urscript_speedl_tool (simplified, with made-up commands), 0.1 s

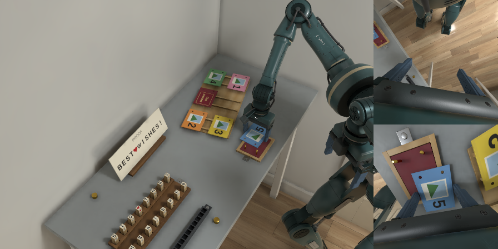R 267 1132 1043, 0 100 0, -80 0 60, 83. L 411 835 647, 0 100 0, 32 0 -95, 110. Base. Camera 1155, 0 72 69, 100 0 0

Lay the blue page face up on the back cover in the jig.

right: speedl(in_tool([0.000, 0.000, 0.000, 0.00, 0.00, 0.00]), a=5)
right: rq_move(85)
left: speedl(in_tool([0.000, 0.000, 0.000, 0.00, 0.00, 0.00]), a=5)
left: rq_move(0)
set_base([0.000, 0.000, 0.00])
